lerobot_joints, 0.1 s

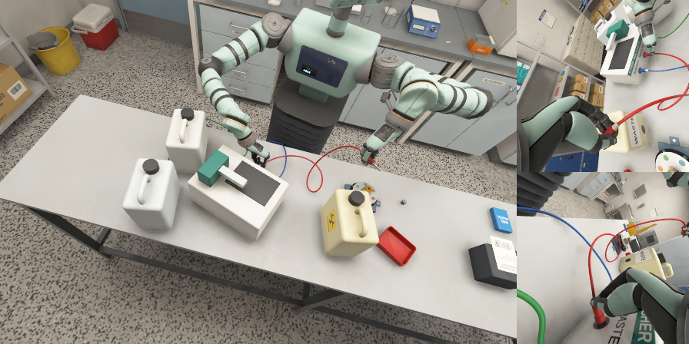R joints 73 43 -56 86 117 -71 -40, 544 -42 59, 28 7 -96, -23 97 1, 0, tips 19 39 103, 13 48 105, 5 37 54. L joints 101 82 -64 106 123 -98 47, 495 265 281, -3 25 -97, -87 47 14, 10, tips 13 -27 105, 21 -49 106, 6 -50 105. Torso joints 250. Base. Camera 1041 106 853, -51 -15 -85, -43 89 11
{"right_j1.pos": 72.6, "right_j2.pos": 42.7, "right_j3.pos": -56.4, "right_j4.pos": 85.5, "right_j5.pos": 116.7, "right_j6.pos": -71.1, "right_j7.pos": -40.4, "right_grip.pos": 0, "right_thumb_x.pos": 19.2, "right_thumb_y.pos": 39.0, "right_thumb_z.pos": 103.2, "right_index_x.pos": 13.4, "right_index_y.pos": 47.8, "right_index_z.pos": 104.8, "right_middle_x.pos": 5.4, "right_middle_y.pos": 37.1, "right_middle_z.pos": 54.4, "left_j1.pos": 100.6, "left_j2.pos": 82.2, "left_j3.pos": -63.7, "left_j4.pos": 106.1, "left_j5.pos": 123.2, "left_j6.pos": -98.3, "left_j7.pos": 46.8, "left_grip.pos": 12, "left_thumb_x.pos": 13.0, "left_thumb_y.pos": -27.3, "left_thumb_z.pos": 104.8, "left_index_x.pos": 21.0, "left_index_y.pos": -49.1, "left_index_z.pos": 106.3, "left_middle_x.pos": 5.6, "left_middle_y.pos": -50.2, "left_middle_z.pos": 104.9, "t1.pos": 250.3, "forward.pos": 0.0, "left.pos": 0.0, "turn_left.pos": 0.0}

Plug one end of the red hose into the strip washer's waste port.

{"right_j1.pos": 72.3, "right_j2.pos": 42.8, "right_j3.pos": -56.9, "right_j4.pos": 86.1, "right_j5.pos": 115.4, "right_j6.pos": -70.5, "right_j7.pos": -39.7, "right_grip.pos": 0, "right_thumb_x.pos": 13.6, "right_thumb_y.pos": 42.2, "right_thumb_z.pos": 102.1, "right_index_x.pos": 14.4, "right_index_y.pos": 42.7, "right_index_z.pos": 102.8, "right_middle_x.pos": 5.4, "right_middle_y.pos": 36.9, "right_middle_z.pos": 56.8, "left_j1.pos": 100.8, "left_j2.pos": 82.4, "left_j3.pos": -63.6, "left_j4.pos": 106.3, "left_j5.pos": 123.4, "left_j6.pos": -98.4, "left_j7.pos": 47.0, "left_grip.pos": 0, "left_thumb_x.pos": 15.3, "left_thumb_y.pos": -41.2, "left_thumb_z.pos": 100.1, "left_index_x.pos": 18.7, "left_index_y.pos": -39.2, "left_index_z.pos": 102.5, "left_middle_x.pos": 5.2, "left_middle_y.pos": -45.3, "left_middle_z.pos": 102.8, "t1.pos": 249.9, "forward.pos": 0.0, "left.pos": 0.0, "turn_left.pos": 0.0}
